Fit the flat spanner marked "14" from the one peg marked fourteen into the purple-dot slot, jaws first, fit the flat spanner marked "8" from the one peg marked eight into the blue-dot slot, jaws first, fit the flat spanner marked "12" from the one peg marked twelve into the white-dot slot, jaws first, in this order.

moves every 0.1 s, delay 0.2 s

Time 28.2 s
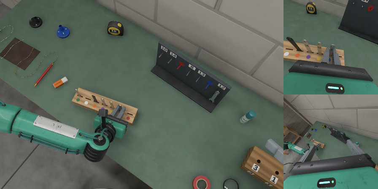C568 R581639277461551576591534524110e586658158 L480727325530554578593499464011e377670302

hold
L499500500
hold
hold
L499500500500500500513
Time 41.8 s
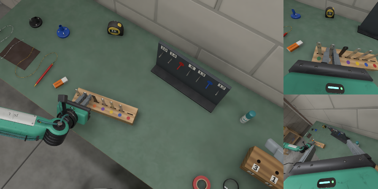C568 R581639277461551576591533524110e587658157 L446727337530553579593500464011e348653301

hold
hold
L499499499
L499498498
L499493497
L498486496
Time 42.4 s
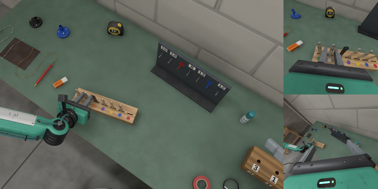C568 R581639277461551576591533524110e586658157 L446728337530553579593500464024e348653301

L497476494
L497467492500500500507
L497458491
L496453490500500500532
L496454490
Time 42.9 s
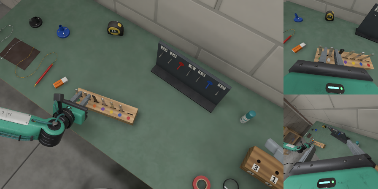C568 R581639277461551576591533524110e586658157 L445718335530554579593500464028e345649301

L497459491500500500518
L498471494
L498483496
L499492498
hold
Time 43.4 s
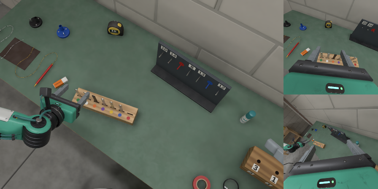C568 R581639277461551576591533524110e586658157 L444697330531554578593500464070e340640302

hold
hold
L499499499
hold
hold
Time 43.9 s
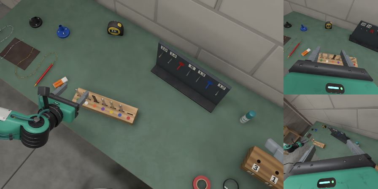C568 R581639277461551576591533524110e586658157 L444695330530554579593500464070e339639302

hold
hold
hold
hold
hold
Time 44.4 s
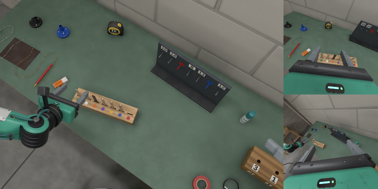C568 R581639277461551576591533524110e586658157 L444695330530554579593500464070e339639302

done
